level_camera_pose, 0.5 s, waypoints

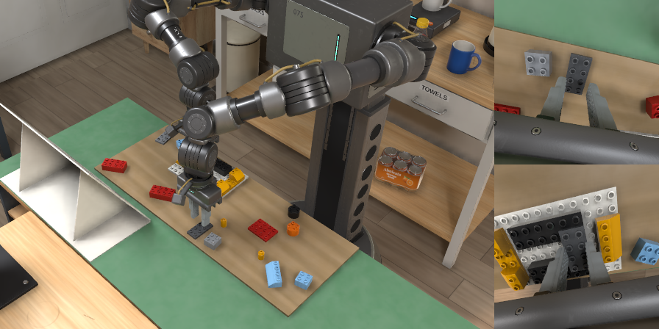R -104 1120 1291, -1 100 0, -77 0 64, 25. L -87 1117 1058, 0 100 0, -73 0 69, 29. Base. Camera 1172, 2 66 75, 100 -3 0
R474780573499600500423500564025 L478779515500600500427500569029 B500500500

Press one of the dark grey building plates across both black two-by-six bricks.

R474780573500600500423500564000 L478779514500600500427500569029
